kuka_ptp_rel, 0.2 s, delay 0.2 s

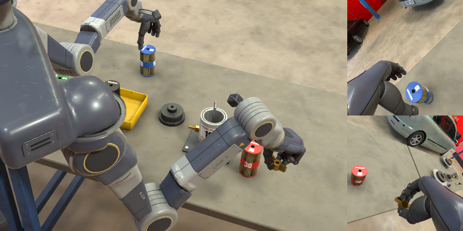R joints 9 28 6 102 2 -92 -7, 531 -286 244, 0 0 -100, 99 -12 0, 14, tips 15 32 124, 23 60 125, 6 62 125, -10 43 56, -22 42 51. L joints 16 51 17 44 -8 -57 -8, 668 439 145, 0 0 -100, -93 -37 0, 80, tips 15 1 124, 21 -94 126, 4 -94 125, -13 -95 121, -27 -95 107. Torso joints 680. Base. Camera -201 -782 1145, 47 57 -67, 79 -61 4

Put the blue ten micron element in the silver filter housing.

R: GRIP(0.0)
L: PTP_REL {A1 0.17, A2 -0.30, A3 -0.01, A4 -1.43, A5 0.06, A6 1.68, A7 0.03}
L: GRIP(80.5)
